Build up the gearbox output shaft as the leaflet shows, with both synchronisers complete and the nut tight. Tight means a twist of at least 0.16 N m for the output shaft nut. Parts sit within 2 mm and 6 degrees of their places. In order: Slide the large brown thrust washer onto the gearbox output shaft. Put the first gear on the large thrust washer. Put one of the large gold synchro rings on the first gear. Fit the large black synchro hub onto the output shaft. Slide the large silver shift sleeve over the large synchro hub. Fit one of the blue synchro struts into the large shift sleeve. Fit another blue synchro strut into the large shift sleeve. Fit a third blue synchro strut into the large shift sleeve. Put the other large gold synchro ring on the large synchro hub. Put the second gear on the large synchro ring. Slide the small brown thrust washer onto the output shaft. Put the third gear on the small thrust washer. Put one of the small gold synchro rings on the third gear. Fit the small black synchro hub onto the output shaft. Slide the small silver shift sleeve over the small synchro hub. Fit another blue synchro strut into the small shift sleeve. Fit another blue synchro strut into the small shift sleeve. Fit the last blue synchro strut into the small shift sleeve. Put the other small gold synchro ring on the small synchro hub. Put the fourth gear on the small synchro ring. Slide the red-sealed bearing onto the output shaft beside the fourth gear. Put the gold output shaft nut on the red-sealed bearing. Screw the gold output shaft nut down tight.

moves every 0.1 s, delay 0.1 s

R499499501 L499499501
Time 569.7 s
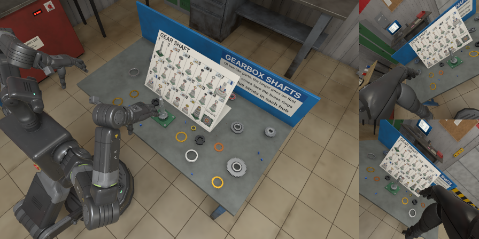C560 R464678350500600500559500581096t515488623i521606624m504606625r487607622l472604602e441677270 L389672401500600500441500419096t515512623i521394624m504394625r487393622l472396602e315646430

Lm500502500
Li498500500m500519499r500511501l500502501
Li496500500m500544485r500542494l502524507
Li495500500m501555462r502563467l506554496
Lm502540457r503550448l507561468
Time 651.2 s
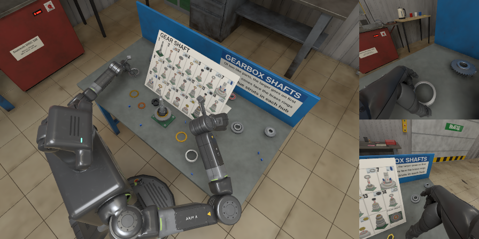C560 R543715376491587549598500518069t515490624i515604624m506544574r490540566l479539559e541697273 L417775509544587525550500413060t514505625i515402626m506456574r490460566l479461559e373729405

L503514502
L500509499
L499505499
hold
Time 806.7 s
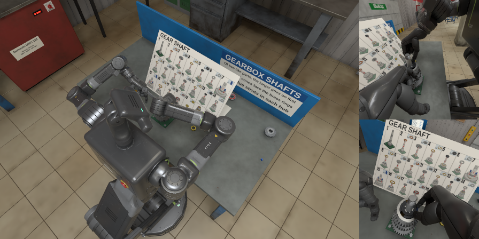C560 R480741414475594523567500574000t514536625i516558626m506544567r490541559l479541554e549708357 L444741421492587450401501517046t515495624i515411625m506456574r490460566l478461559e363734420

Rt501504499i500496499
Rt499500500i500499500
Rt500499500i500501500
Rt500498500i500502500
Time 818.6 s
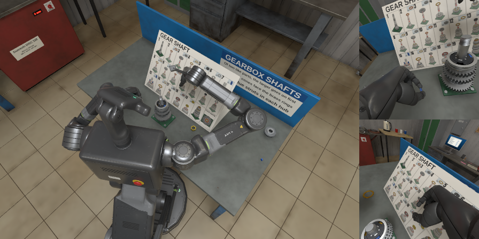C560 R504715431466594506517499599008t515531625i515563625m507544575r490540566l479539560e578694361 L445751425532594490470500405000t516464625i516441625m507456567r490458559l479460554e367757389

L526475484499478499500e543483536
L524477486499481500500e525459547
L522479487500483500500e510430557
L518483489500484500500e504412556
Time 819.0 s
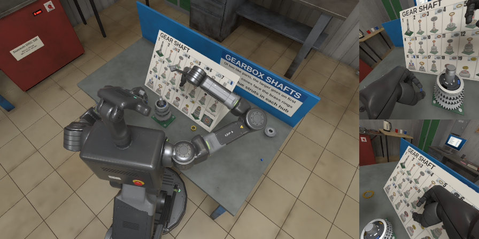C560 R504715431466594506517499599008t515531625i515563625m507544575r490540566l479539560e578694360 L456741420534594500500500400000t516464625i516441625m507456567r490458559l479460554e379742407

L515485490499485500500e511410545
L516485490498485500500e522415533
L517485489499484500500e531422522
L516489491500486500500e532439512
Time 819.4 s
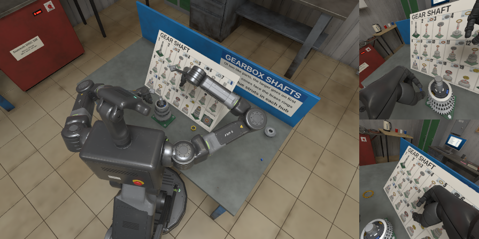C560 R504716431466594506517500599008t515531625i515563625m507544575r490540566l479539560e578694360 L463736416533594507521500402000t516464625i516441625m507456567r490458559l479460554e387708422

L514496494500490500500e526466505
L510504497499495499500e517486500
L507509499e508491500
L504510500e503491500
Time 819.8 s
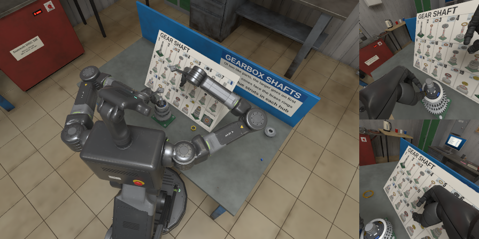C560 R504715431466594506517499599008t515531625i515563625m507544575r490540566l479539560e578694361 L469735415532594511533500406000t516464625i516441625m507456567r490458559l479460554e394698423

L502506500500500500500
hold
hold
hold
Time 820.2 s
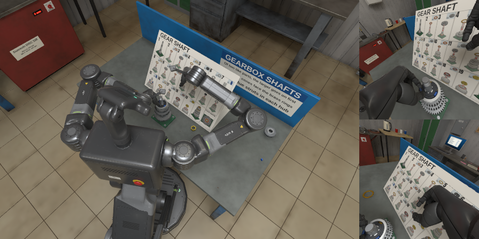C560 R504715431466594506517499599008t515531625i515563625m507544575r490540566l479539560e578694360 L470738415532594511534500406000t516464625i516441625m507456567r490458559l479460554e395696423

hold
hold
hold
L498499499
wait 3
L498500499500499500500e501496500
L498502500500498500500e501493500
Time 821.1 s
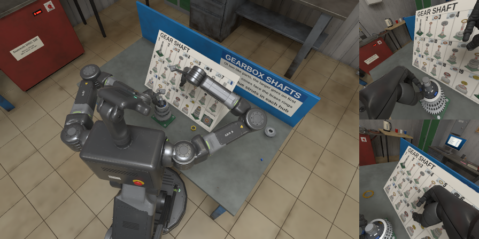C560 R504715431466594506517499599008t515531625i515563625m507544575r490540566l479539560e578694360 L469738415532594511534500406000t516464625i516441625m507456567r490458559l479460554e395696423

L498503500e500491500
L499503500e501491499
L499502499e500491500
L499502499e502491499
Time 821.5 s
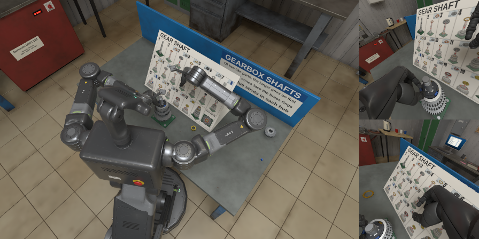C560 R504715431466594506517499599008t515531625i515563625m507544575r490540566l479539560e578694360 L469739415532594512535500406000t516464625i516441625m507456567r490458559l479460554e395692423

L499502499e500492500
L499502500e500490499
hold
Lt500493497i500504499
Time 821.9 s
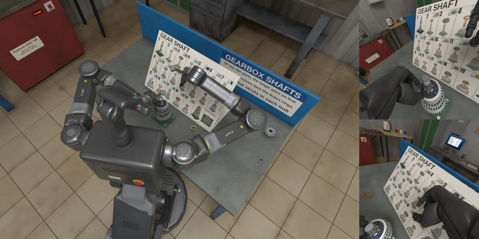C560 R504715431466594506517499599008t515531625i515563625m507544575r490540566l479539560e578694360 L469740415532594512535500406000t516464625i516441625m507456567r490458559l479460554e395689423

L499499499
hold
L499499499
Lt500497499i500503499
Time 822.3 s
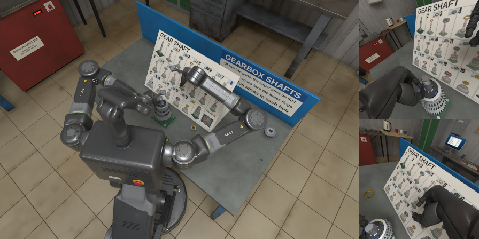C560 R504715431466594506517499599008t515531625i515563625m507544575r490540566l479539560e578694360 L470740415532594512535500406000t515463624i516440625m507456567r490458559l479460554e395689423

Lt500501500i500501500
Lt500501500i500499500
Lt500502500i500498500
Lt501502500i500497500
